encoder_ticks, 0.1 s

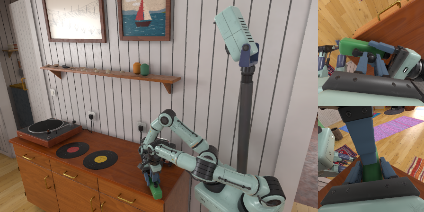R joints 53 25 -6 109 -138 -80 -161, 214 -341 45, 27 85 -45, 95 -30 0, 54. L joints -40 70 45 65 -53 73 -108, 217 -335 85, -7 -17 -98, -23 -96 18, 24. Torso joints 286. Camera 780 480 863, -56 -76 -32, -80 59 0
2653,2337,1980,3285,477,1133,212,54,1598,2847,2559,2785,1441,2874,820,24,286

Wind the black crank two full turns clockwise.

2653,2342,1980,3280,481,1135,214,44,1628,2880,2639,2782,1423,2978,416,0,286
